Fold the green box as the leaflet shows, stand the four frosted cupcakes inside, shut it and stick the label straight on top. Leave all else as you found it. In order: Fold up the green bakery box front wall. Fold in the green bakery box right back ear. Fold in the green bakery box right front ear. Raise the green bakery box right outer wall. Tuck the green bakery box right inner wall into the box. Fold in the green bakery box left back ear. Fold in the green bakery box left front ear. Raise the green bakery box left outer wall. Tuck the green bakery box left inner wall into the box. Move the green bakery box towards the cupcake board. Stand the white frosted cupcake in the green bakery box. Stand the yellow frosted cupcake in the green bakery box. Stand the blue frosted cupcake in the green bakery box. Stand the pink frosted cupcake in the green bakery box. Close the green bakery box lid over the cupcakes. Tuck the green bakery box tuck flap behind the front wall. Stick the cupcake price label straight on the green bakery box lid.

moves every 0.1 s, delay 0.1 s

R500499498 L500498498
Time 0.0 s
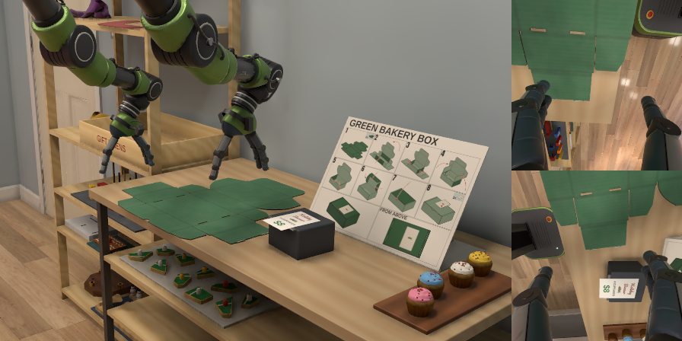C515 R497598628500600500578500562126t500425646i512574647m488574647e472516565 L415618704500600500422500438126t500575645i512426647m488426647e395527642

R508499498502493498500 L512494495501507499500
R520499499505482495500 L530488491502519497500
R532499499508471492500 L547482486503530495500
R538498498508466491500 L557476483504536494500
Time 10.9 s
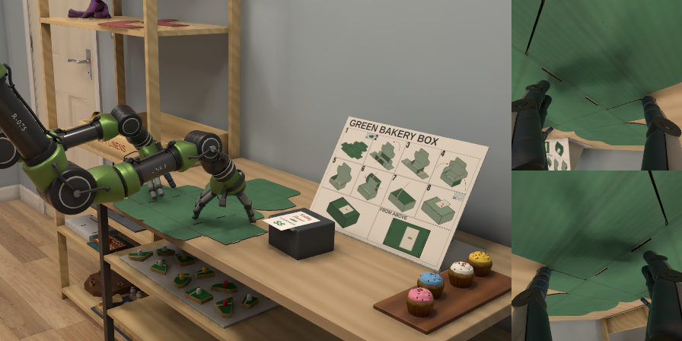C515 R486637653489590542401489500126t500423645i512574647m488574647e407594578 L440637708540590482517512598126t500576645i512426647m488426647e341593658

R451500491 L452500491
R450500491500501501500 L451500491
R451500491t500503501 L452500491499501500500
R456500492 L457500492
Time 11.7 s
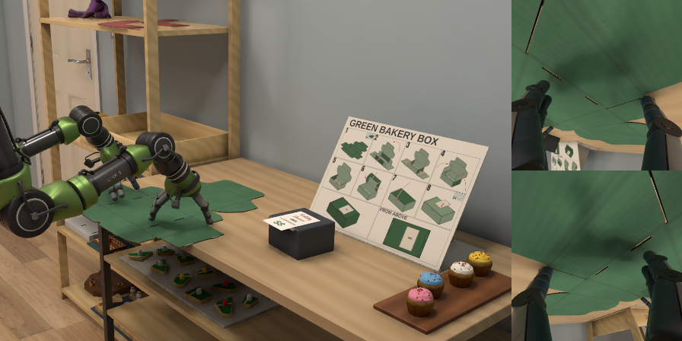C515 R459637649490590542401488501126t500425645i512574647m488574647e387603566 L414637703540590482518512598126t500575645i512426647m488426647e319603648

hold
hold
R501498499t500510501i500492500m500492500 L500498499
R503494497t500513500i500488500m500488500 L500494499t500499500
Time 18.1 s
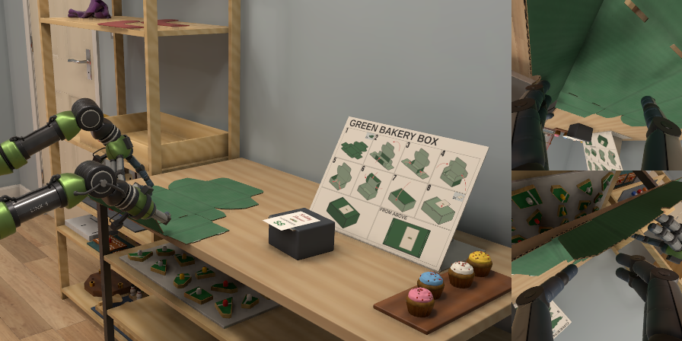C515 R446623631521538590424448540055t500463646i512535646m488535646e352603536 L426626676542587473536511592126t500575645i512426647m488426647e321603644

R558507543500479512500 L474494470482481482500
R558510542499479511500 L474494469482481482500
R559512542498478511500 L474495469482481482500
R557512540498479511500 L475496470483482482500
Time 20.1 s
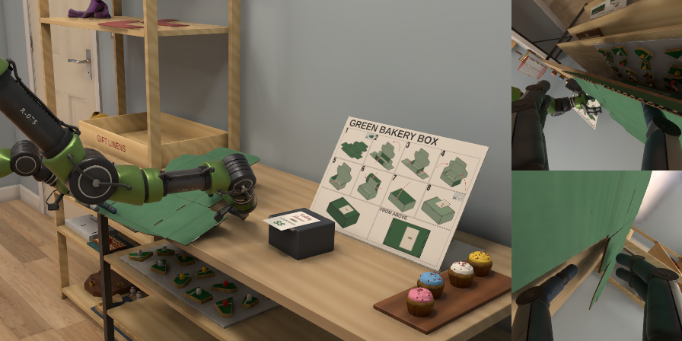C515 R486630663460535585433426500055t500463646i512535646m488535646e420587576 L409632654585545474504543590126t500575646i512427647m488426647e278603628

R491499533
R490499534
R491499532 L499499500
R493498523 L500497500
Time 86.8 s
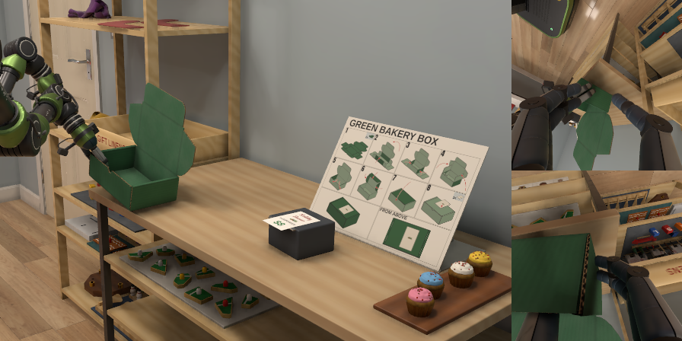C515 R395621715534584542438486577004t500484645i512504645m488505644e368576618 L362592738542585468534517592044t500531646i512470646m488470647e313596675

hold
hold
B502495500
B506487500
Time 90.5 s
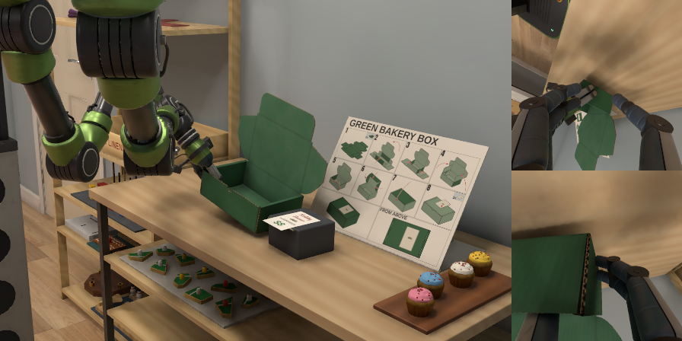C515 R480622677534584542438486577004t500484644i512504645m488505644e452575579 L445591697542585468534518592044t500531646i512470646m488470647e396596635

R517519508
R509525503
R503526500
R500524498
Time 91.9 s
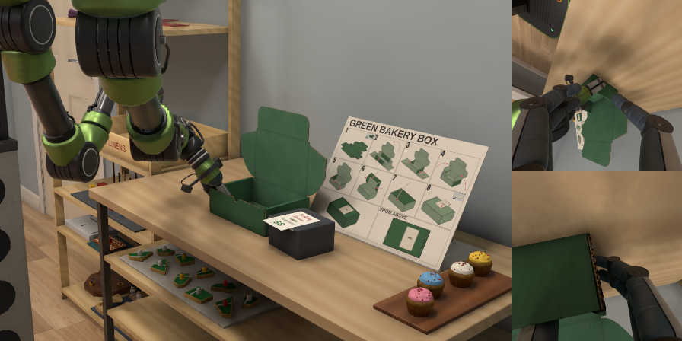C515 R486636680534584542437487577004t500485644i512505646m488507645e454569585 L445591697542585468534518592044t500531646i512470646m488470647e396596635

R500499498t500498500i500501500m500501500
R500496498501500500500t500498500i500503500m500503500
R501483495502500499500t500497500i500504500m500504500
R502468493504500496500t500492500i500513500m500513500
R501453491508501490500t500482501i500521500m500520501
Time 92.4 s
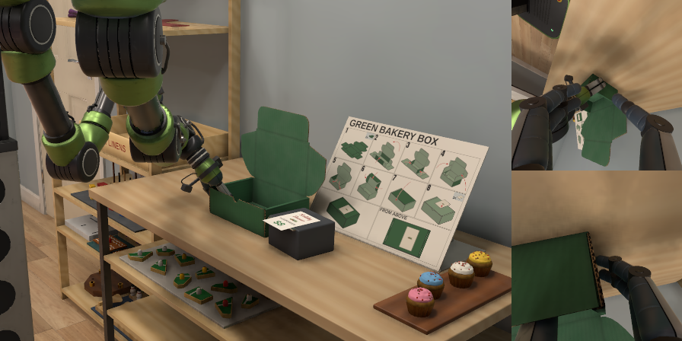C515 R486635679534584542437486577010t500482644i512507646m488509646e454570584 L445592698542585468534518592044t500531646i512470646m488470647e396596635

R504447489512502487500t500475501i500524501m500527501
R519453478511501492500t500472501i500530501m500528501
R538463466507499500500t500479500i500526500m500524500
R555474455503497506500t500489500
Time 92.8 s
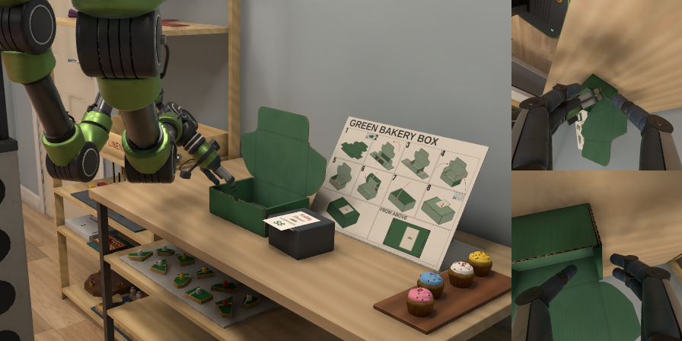C515 R487619676542575550437485576058t500458646i512532647m488535647e453579575 L445591697542585468534518592044t500531646i512470646m488470647e396596635

R561481449500496508500t500498500
R563487447498496507500
R561491446496496505500
R561495446494496502500
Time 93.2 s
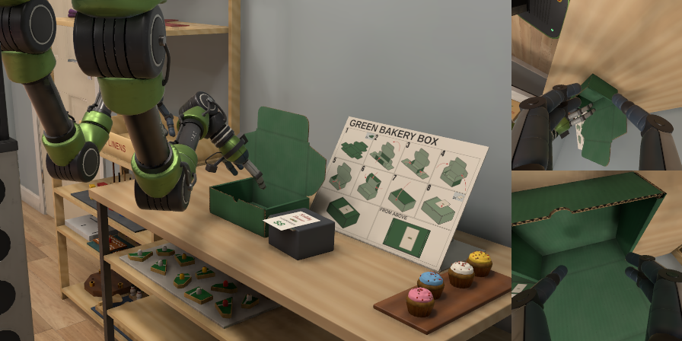C515 R506612661535577553435479573084t500448646i512549647m488549647e462589562 L445591697542585468534518592044t500531646i512470646m488470647e396596635

R561498446492496500500
R561501446491496499500
R561503446490496498500
R561503446490496498500
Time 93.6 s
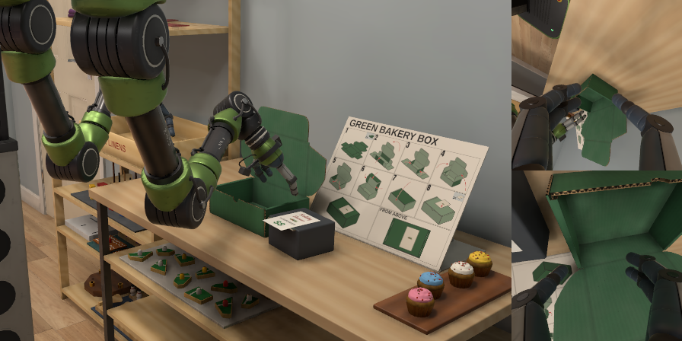C515 R525612644530582548432483571084t500449646i512549647m488550647e469594553 L445591697542585468534518592044t500531646i512470646m488470647e395596635

R560503446490496498500
R560502446491497499500
R560502445491497499500
R561500445492497501500
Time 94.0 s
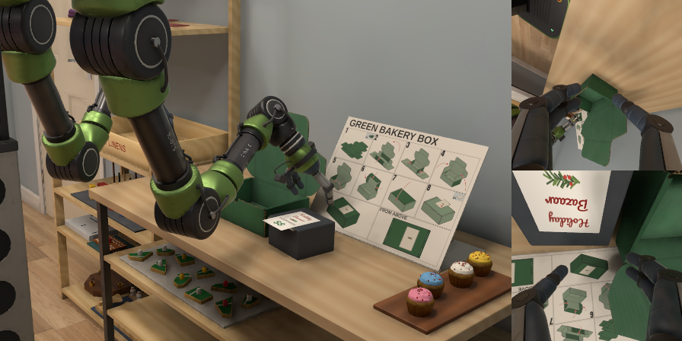C515 R545613626529587540428492569084t500449646i512550647m488550647e475595547 L445591697542585468534518592044t500531646i512470646m488470647e395596635

R561498446493496502500
R562497446494496503500
R561497446495496504500
R561498446495496505500
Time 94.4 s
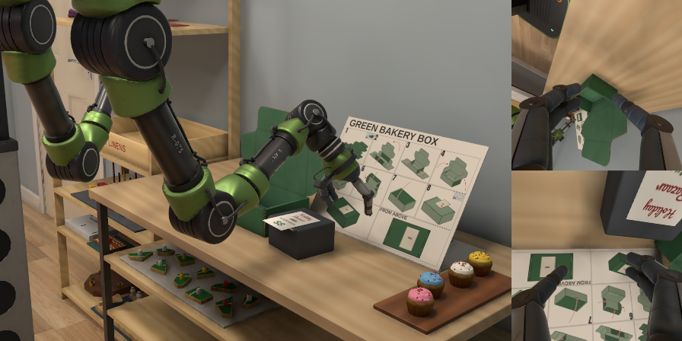C515 R563613611526590535426496567084t500449646i512550647m488550647e483595542 L445591697542585468534518592044t500531646i512470646m488470647e395596635

R561499446496496505500
R561502446495496504500
R561504446495496503500
R560507446494496502500
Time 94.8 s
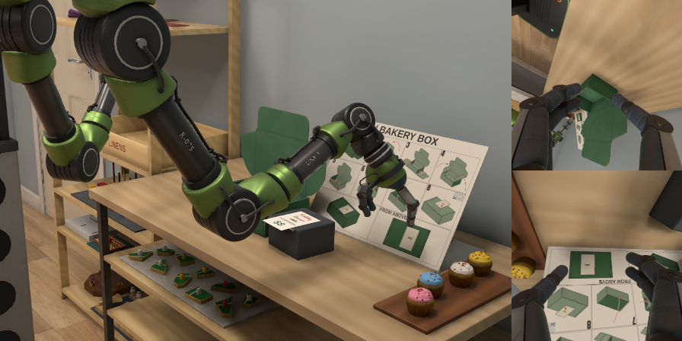C515 R585613591518594530422495563084t500449646i512550647m488550647e495591539 L445591697542585468534518592044t500531646i512470646m488470647e395596635

R560510446493496502500
R559513446493496501500
R556514450493497500500
R539510463494498499500
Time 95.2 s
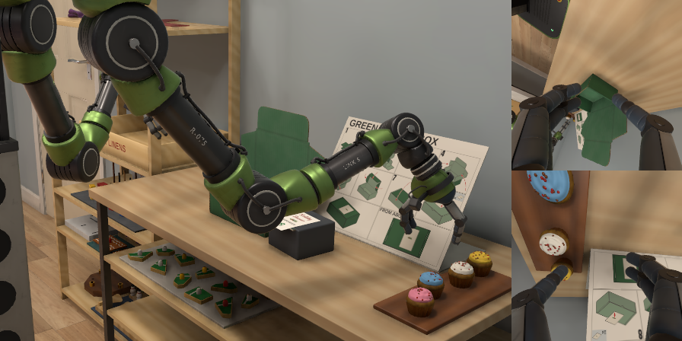C515 R605617573514596524420497559084t500449646i512550647m488550647e507585535 L445591697542585468534517592044t500531646i512470646m488470647e395596635

R521505480
hold
hold
hold
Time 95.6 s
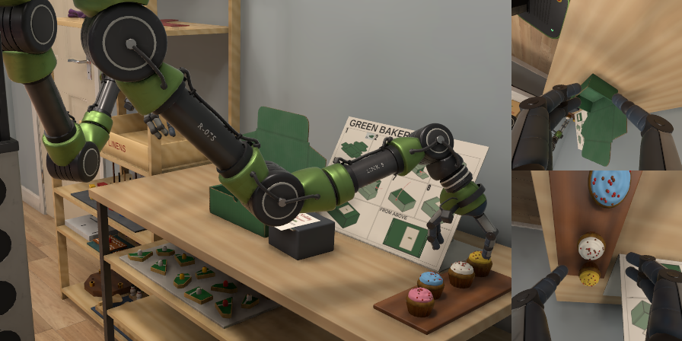C515 R615619564513597520418500558084t500449646i512550647m488550647e513581532 L445591697542585469534517592044t500531646i512470646m488470647e395596635

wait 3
R499500500
hold
hold
R501512494t500508500i500491500m500491500
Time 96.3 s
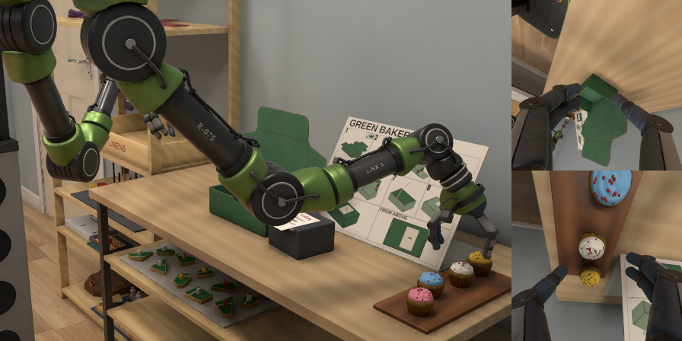C515 R615620564514597519419500558084t500449646i512550647m488550647e513581533 L445591697542585468534518592044t500531646i512470646m488470647e395596635

R502525489t500512500i500488500m500488500
R502534489t500512500i500488500m500488500
R501534493t500512500i500488500m500488500
R499529497t500501500i500499500m500499500
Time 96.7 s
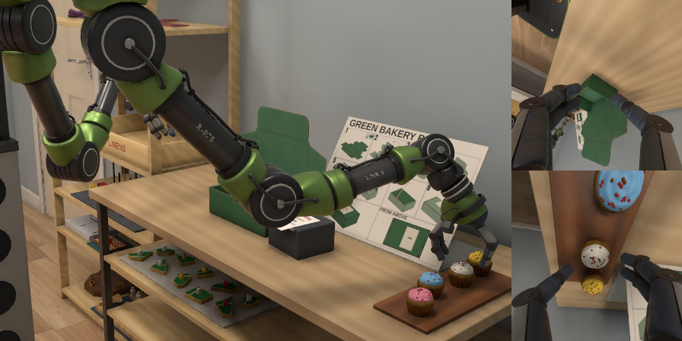C515 R616626562514597519418500558064t500459646i512540647m488540647e513582531 L445591697542585468534517592044t500531646i512470646m488470647e395596635

R499521499t500504500i500496500m500496500
R498512499t500504500i500497500m500497500
R499505499i500495500m500495500
Rt500502500i500499500m500499500
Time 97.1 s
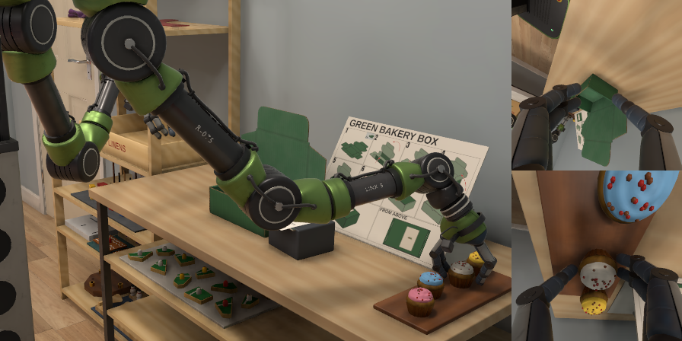C515 R616634561514597519418500558054t500464646i512535647m488535647e512582531 L445591697542585468534517592044t500531646i512470646m488470647e395596635

Rt500504499i500497499m500497499
Rt500502500i500498500m500497500
Rt500504500i500497500
Rt500506499i500495500m500495500
R499498500t500508498i500494499m500494499
R499492500t500506498i500496499m500495499
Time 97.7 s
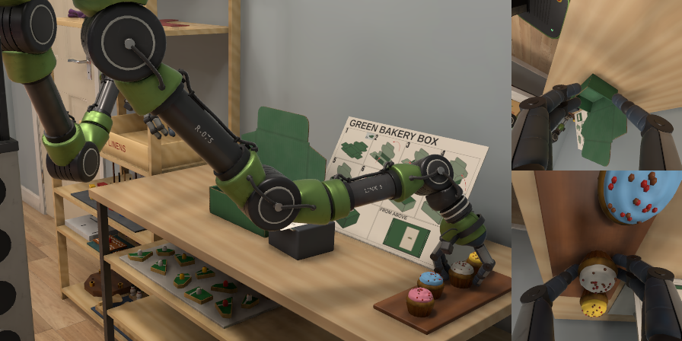C515 R616634561514597519418500558045t500469646i512531646m488531647e512583531 L445591697542585468534518592044t500531646i512470646m488470647e395596635

R499483500t500505499
R499471499t500503500i500497500m500496500
R499463499t500502500i500498500m500497500
R499469499t500501500i500499500m500498500
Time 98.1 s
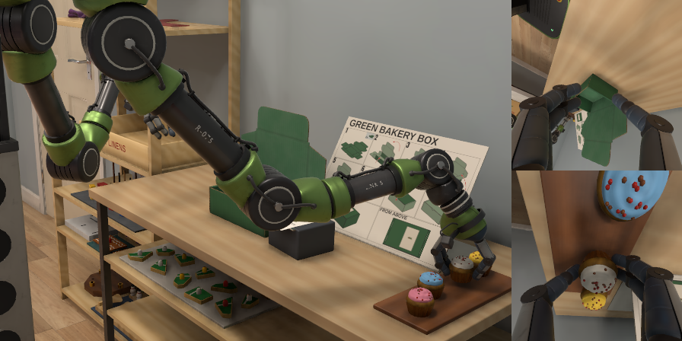C515 R615630561514597519419500558042t500471645i512529646m488530647e512582531 L445591697542585468534518592044t500531646i512470646m488470647e395596635

Rt500501500
hold
Rm500499500
Rt500501500i500499500
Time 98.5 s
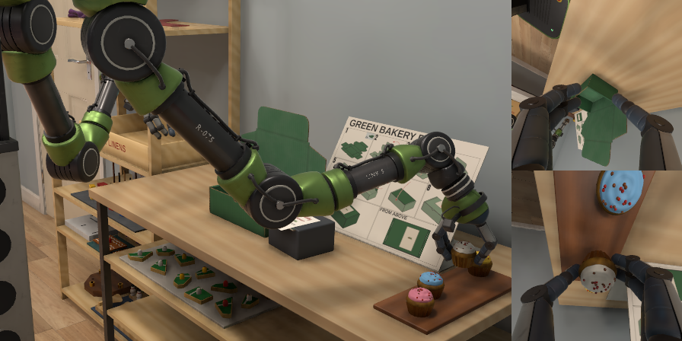C515 R615623561514597519419500558042t500470645i512529646m488530647e513582531 L445591697542585468534517592044t500531646i512470646m488470647e395596635

Ri500501500
R489496508t500501500
R472493523500499500500
R455489539t500501500
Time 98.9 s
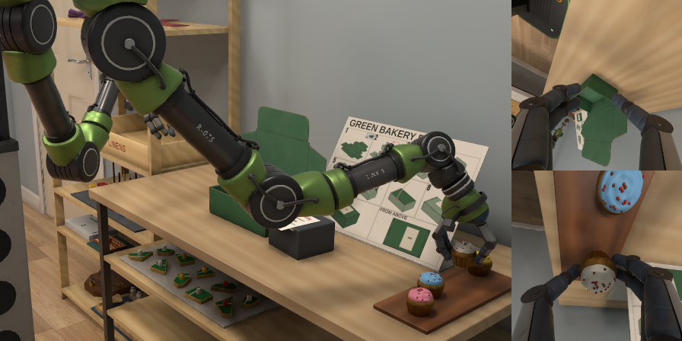C515 R615623562514597519419500558043t500470645i512530647m488530647e512582531 L445591697542585468534518592044t500531646i512470646m488470647e395596635

R446487548500498500500i500499500
R443487552t500500499
R444488554500498501500t500500499
R446488556500498501500
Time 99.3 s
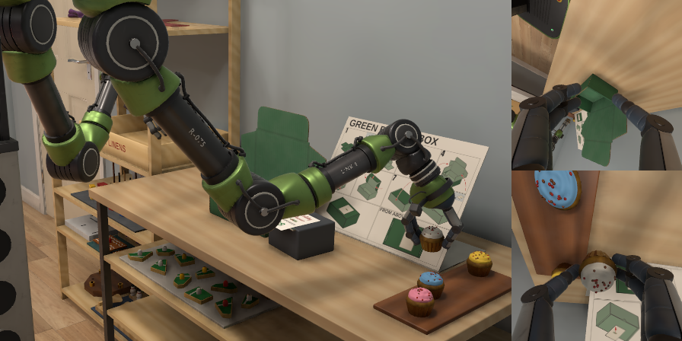C515 R600619576514597520418501557043t500470645i512530647m488530647e503587536 L445591697542585468534518592044t500531646i512470646m488470647e395596635

R447489557
R447490557501498500500t500501501
R446491557501498500500
R445491556
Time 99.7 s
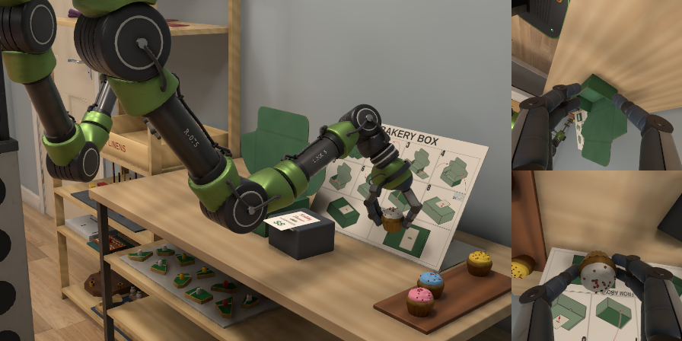C515 R583616595514597520417501555044t500469645i512530647m488530647e496589543 L445591697542585468534518592044t500531646i512470646m488470647e395596635

R445492555500498501500t500501500
R444494554
R443495552
R442496552
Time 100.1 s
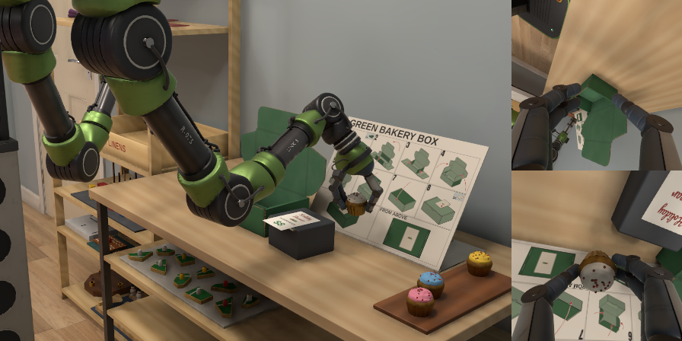C515 R567613611513597520416500554043t500469646i512530647m488530647e489589550 L445591697542585468534518592044t500531646i512470646m488470647e395596635

R442497552500499500500
R443498553
R444499554
R445500556501499501500
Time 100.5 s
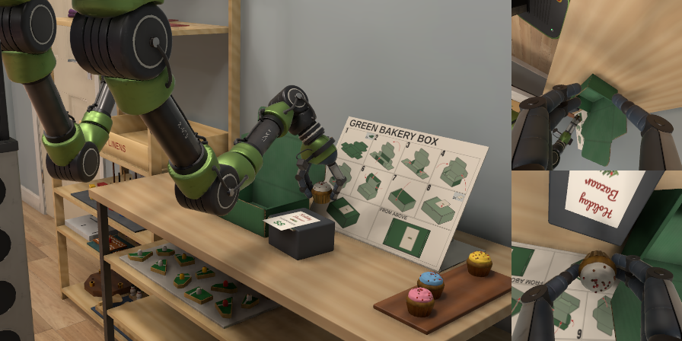C515 R546613631513597520415501553043t500470646i512530647m488530647e482587559 L445591697542585468534518592044t500531646i512470646m488470647e395596635

R446502556
R451509553
R458519547
R469529534
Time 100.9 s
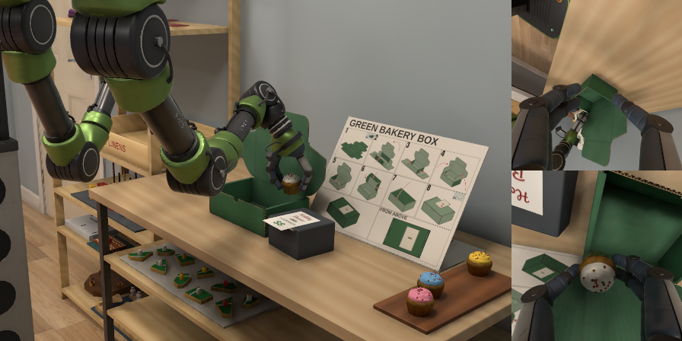C515 R529614650513597520415500552043t500470646i512530647m488530647e477580570 L445591697542585468534518592044t500531646i512470646m488470647e395596635

R482537519
R492540507
R498539501
R500534499
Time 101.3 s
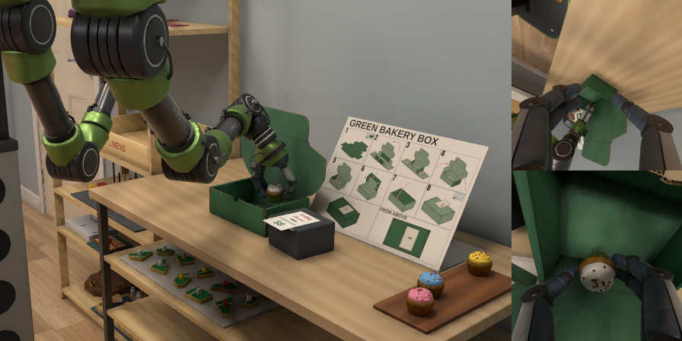C515 R521625660512597520415500552043t500470646i512530647m488530647e474577575 L445592698542585468534518592044t500531646i512470646m488470647e396596635

R500528498
R500519498
hold
hold
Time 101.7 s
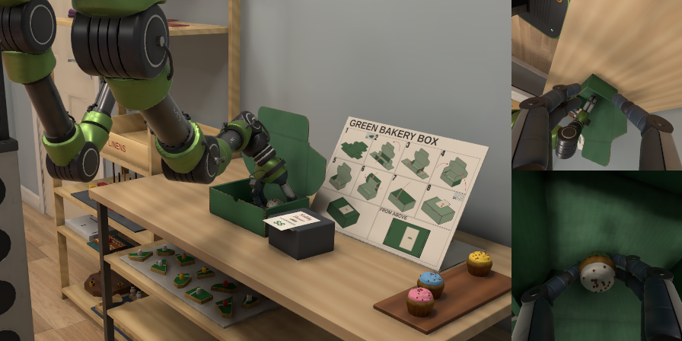C515 R521634660512597520415500552043t500470646i512530647m488530647e474577575 L445591697542585468534518592044t500531646i512470646m488470647e395596635

R500501498
hold
hold
hold
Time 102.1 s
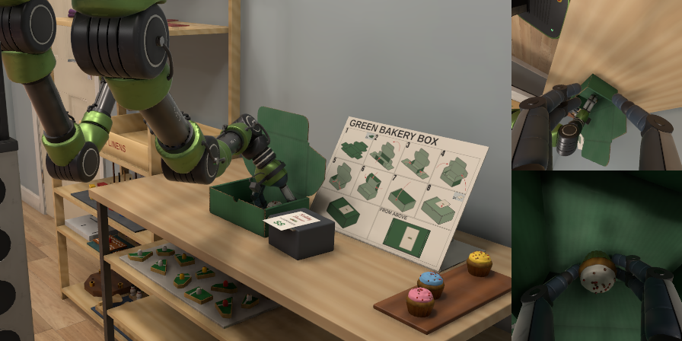C515 R521636660512597521415500552043t500470646i512530647m488530647e474577575 L445591697542585468534518592044t500531646i512470646m488470647e395596635

hold
hold
R500499498
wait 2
R500499498500498499500m500500499
R501498499500496499500m500499500
Rt500498500i500502500m500502500
R500496499t500497500i500503500m500503500
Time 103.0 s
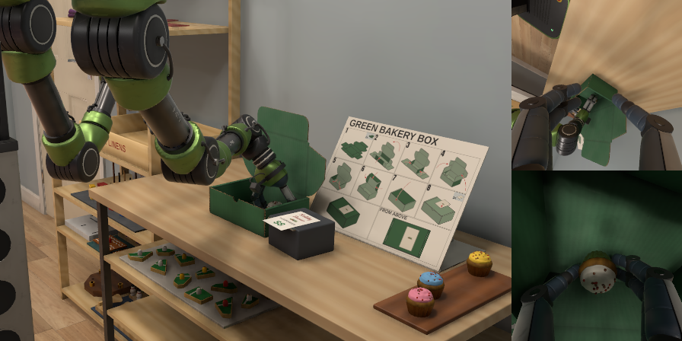C515 R521636660512597521414500551043t500470646i512530647m488530647e473578574 L445591697542585468534518592044t500531646i512470646m488470647e395596635

R500489499t500495500i500505500m500505500
R500479499t500492500i500508500m500508500
R500465499t500485500i500516500m500515500
R500454498t500484500i500516500m500516500
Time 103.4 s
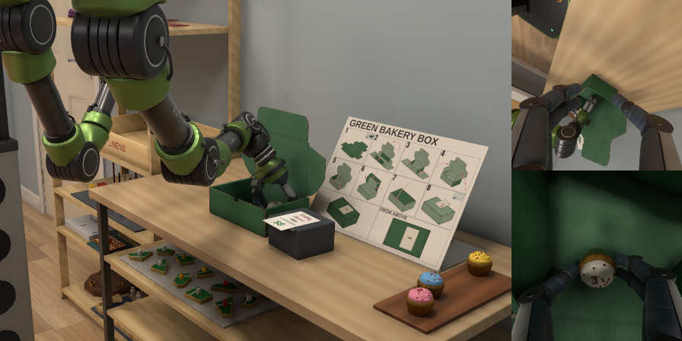C515 R522634660512597521413500549052t500465646i512534647m488535647e473578574 L445591697542585468534518592044t500531646i512470646m488470647e395596635

R500448499m500512500
R502450495
R513461478500500501500
R526474457500501501500
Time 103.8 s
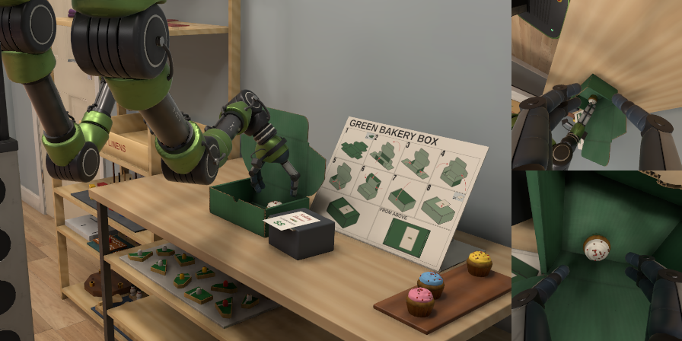C515 R522620660512597521413500549081t500450646i512548647m488549647e474577574 L445591697542585468534518592044t500531646i512470646m488470647e395596635

R537486441
R543491435500500501500
R546494435500498501500
R549496437500496500500
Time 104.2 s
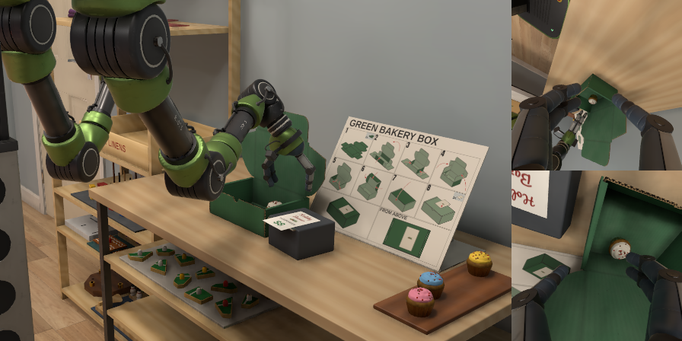C515 R532612644511597522413499549083t500449646i512550647m488550647e477584565 L445591697542585468534518592044t500531646i512470646m488470647e395596635

R552498440501494500500
R555499442501492499500
R557499444502491499500
R559499446502490499500
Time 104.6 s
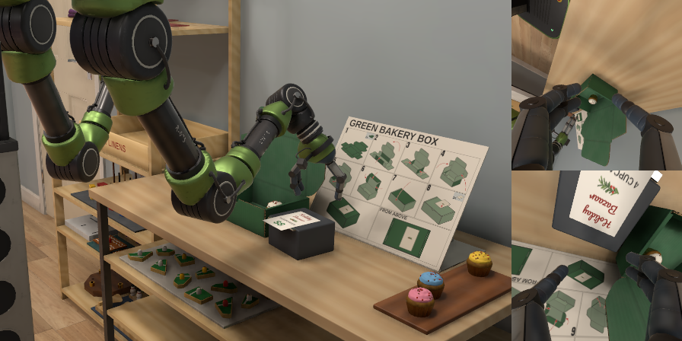C515 R548611624509597523410498544083t500449646i512550647m488550647e483590553 L445591697542585468534518592044t500531646i512470646m488470647e395596635

R561497448502490499500
R562495450502491498500
R563494451502491497500
R564494452502492497500
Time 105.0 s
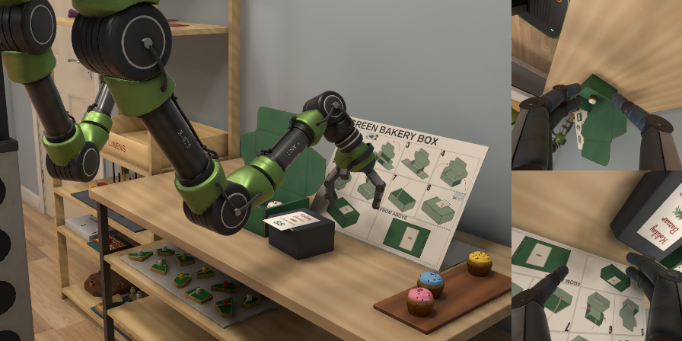C515 R568610607507596526406498534083t500449646i512550647m488550647e490591544 L445591697542585468534518592044t500531646i512470646m488470647e395596635

R566495454502492497500
R567497456502493498500
R568501460503493498500
R569506463503493498500
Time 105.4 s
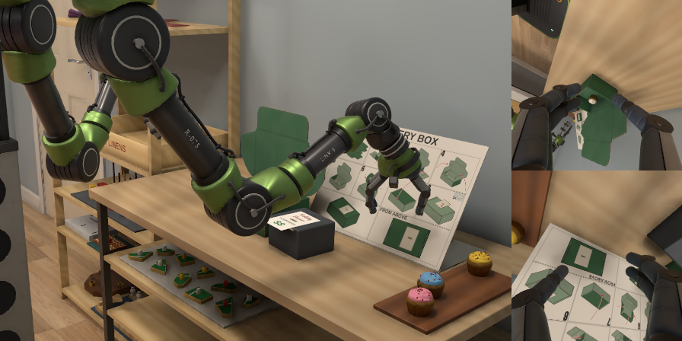C515 R589609592507596529403500524083t500449646i512550647m488550647e500588538 L445591697542585468534518592044t500531646i512470646m488470647e395596635

R570513466503493498500
R570518470502493499500
R566522474502493499500
R562524478502493500500
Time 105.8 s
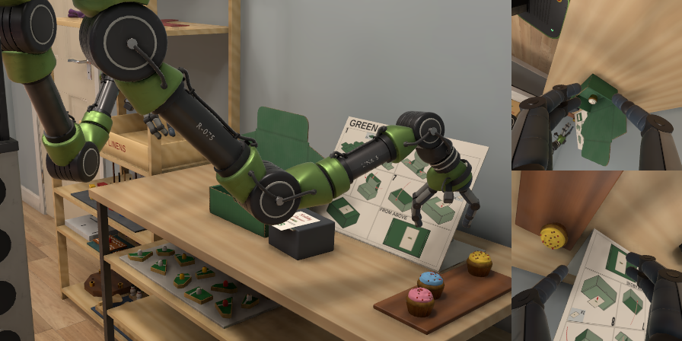C515 R612613581505595532401500516084t500449646i512550647m488550647e514580534 L445591697542585468534517592044t500531646i512470646m488470647e395596635

R547519483502494500500
R528511490
hold
hold
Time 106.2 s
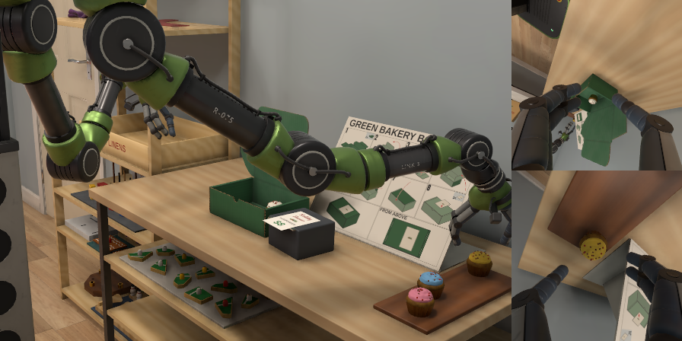C515 R629619575502594534400499509084t500449646i512550647m488550647e527566532 L445591697542585469534517592044t500531646i512470646m488470647e395596635

hold
hold
R499513500t500504500i500495500m500496500
R499525499t500511500i500488500m500489500
